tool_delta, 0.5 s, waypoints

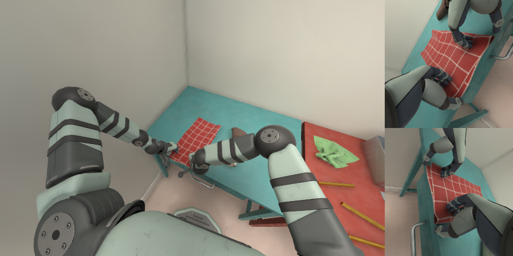R 2 682 273, 1 100 -8, -20 8 98, 46, tips 13 10 104, 17 69 105, 4 68 105, -10 69 102. L -115 681 332, -7 100 -7, -66 -10 -74, 45, tips 12 -10 104, 17 -68 105, 4 -68 106, -11 -68 102. Base. Head 18 52. Camera 1497, 0 79 61, 100 0 0

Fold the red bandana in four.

R513484503501500500499t500500500i501498500m499500500r500500500 L504521503500500500499t500500500i501500500m499500499r500500500 B500500500 E498500
